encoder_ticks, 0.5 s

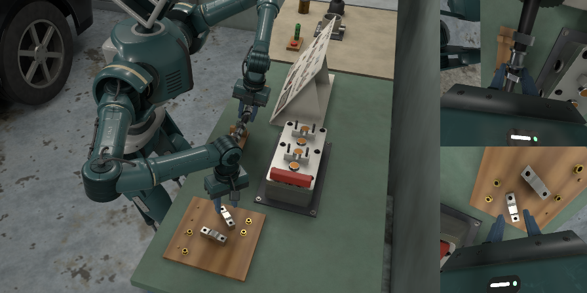R joints 89 73 -93 118 -92 86 91, 383 -320 917, -1 1 -100, -72 -70 0, 40. L joints 119 17 -115 111 -59 68 -10, 342 27 971, -13 0 -99, 99 -1 -13, 32. Torso joints 375. Base. Camera 616 -1061 1823, -24 71 -66, 95 32 0
3059,2880,985,3392,1004,3027,3081,40,3405,2236,735,3309,1371,2820,1931,32,375,0,0,2048

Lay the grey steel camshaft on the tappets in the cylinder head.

3059,2881,985,3393,1004,3027,3081,40,3375,2162,770,2976,1430,2981,1729,0,375,0,0,2048
